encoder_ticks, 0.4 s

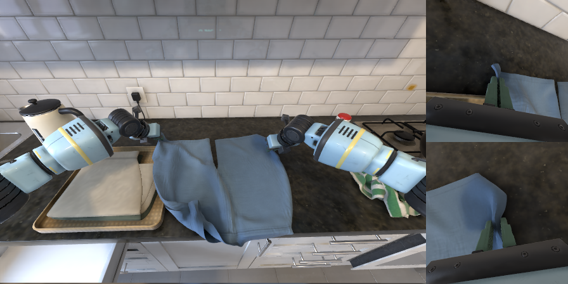R joints 87 41 -80 82 60 -62 37, 636 -258 927, 46 7 -88, 15 -99 -1, 16. L joints 83 40 -71 81 60 -55 42, 667 236 964, 57 -21 -79, -7 -97 21, 3. Torso joints 484. Base. Head 0 42. Camera 140 0 1413, 74 0 -67, 0 -100 0
3033,2519,1137,2986,2735,1343,2466,16,2996,2505,1237,2968,2731,1418,2523,3,484,0,0,2048,2048,2525

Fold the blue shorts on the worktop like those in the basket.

3031,2513,1135,2988,2726,1340,2475,9,2997,2505,1237,2968,2731,1418,2523,0,483,0,0,2048,2048,2525
